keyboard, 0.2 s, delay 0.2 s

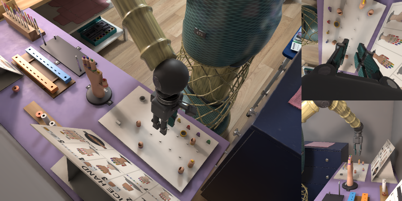R 59 652 365, 0 100 0, -66 0 -75, 28. Camera 1628, 2 82 57, 100 -2 0

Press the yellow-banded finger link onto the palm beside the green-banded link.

> d32 f17 s28
